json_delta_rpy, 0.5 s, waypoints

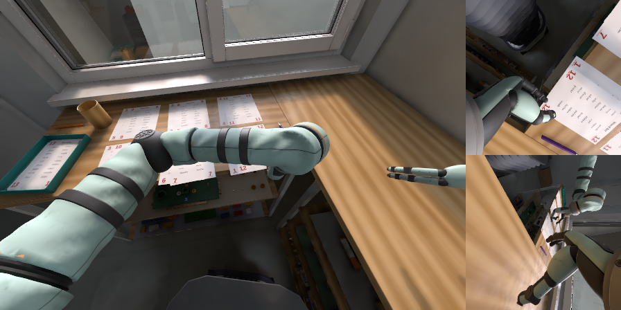R 448 -384 128, 58 -1 -82, 0 100 0, 81, tips 13 -19 98, 18 98 100, 3 98 100. L 508 -59 70, 85 10 -52, 51 10 86, 11, tips 13 -23 104, 13 -56 105, 6 -37 62. Base. Head 6 36. Camera 234 7 452, 59 9 -80, 10 -99 -3

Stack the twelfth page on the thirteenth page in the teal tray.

{"right": {"position": {"x": -0.2, "y": 0.3, "z": 0.4}, "rotation": {"roll": 0.0, "pitch": 0.1, "yaw": 0.0}, "thumb": {"thumb_x": 0.4, "thumb_y": 0.1, "thumb_z": 0.7}, "index": {"index_x": -0.1, "index_y": -0.8, "index_z": 0.5}}, "left": {"position": {"x": 12.0, "y": -46.2, "z": -56.9}, "rotation": {"roll": 1.9, "pitch": -0.9, "yaw": 8.2}, "grip": 0.14, "thumb": {"thumb_x": 0.0, "thumb_y": -0.3, "thumb_z": 0.0}, "index": {"index_x": 0.0, "index_y": 0.3, "index_z": -0.1}, "middle": {"middle_x": 0.0, "middle_y": 0.0, "middle_z": -0.5}}, "base": {"forward": -0.1, "left": -0.2, "turn_left": 0.0}}
